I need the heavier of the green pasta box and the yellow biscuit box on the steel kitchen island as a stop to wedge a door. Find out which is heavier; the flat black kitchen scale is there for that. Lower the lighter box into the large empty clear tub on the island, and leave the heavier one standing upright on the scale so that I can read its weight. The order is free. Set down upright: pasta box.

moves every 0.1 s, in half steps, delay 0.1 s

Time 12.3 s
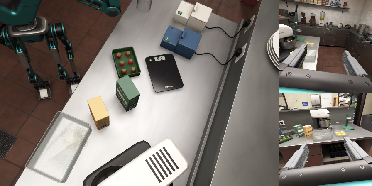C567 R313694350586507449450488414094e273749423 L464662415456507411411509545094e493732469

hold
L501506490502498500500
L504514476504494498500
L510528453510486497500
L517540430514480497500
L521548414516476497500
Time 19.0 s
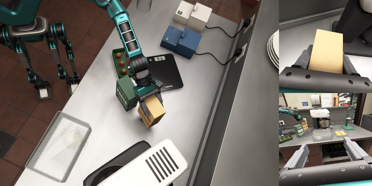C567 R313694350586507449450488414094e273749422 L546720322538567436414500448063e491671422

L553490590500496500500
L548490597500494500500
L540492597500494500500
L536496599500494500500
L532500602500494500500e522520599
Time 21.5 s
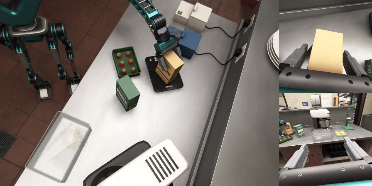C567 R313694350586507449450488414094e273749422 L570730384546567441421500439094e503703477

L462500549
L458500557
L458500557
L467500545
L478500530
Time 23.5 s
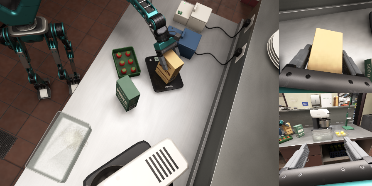C567 R313694350586507449450488414094e273749422 L570730384546567442421500439077e503703476

hold
L498502500500498500484
hold
L500500500
hold
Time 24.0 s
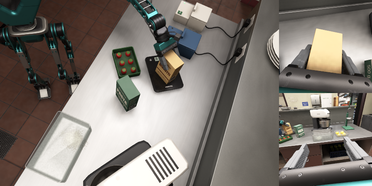C567 R313694350586507449450488414094e273749422 L570730383546567442421500438067e504702476

hold
hold
L500498500
L500490500500500500497
L500478500
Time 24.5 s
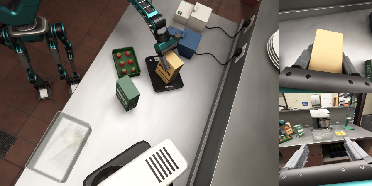C567 R313694350586507449450488414094e273749422 L570730383546567442421500438063e504702476

L500462500
L500452500
L500456500
L498466500
L500482500
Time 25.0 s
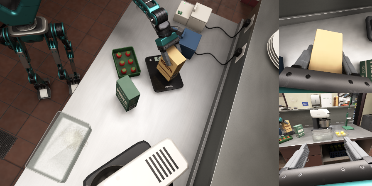C567 R313694350586507449450488414094e273749422 L570720384546567442421500438063e504698475

L500492500
hold
hold
L482498499498502500500
L462496499
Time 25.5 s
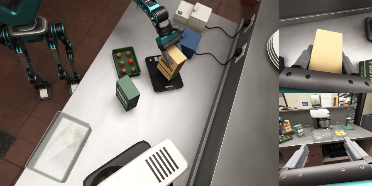C567 R313694350586507449450488414094e273749422 L570719384546567442421500438063e504697475

L436494501500502500500
L414492503
L400492504500502500500e483548519
L396494504500504500500e485536519
L394496502500504500500
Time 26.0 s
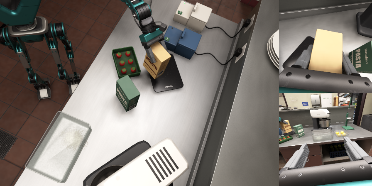C567 R313694350586507449450488414094e273749422 L549717384545567441420500440063e501711479

L392498501
L392500499500504502500
L391502495
L393502486500504500500
L394500476502504500500
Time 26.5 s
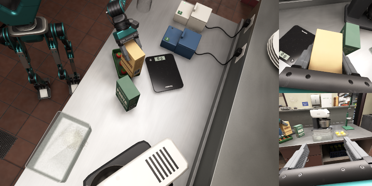C567 R313694351586507449450488414094e273749422 L520717383544566439419500442063e499717481

L397498464
L404494455500502500500
L422494454
L436498453e502328448
L439502445502502502500e484352423
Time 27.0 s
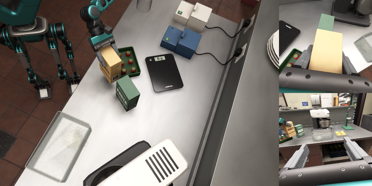C567 R313694350586507449450488414094e273749422 L495715373543566439418501443063e505688473

L438508427
L445512414
L455526409500502500500
L469540410
L482552419
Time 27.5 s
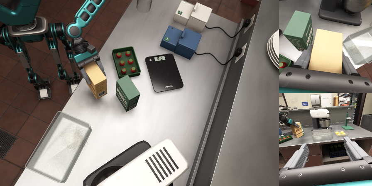C567 R313694350586507449450488414094e273749423 L481720351542567438417501444063e496658446

L489556435500502502500
L495550458
L500538478
L501526490
L502516498
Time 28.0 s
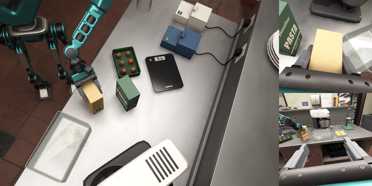C567 R313694350586507449450488414094e273749423 L478733338541567438416500445063e490660427

L502508500
hold
L502502502500500500500
hold
hold
L500500500
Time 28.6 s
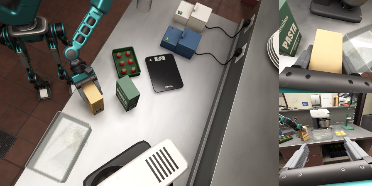C567 R313694351586507449450488414094e273749423 L479734338541567438416500445063e490661426

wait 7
L500500500500500500517
hold
hold
hold
L500498500500500500514
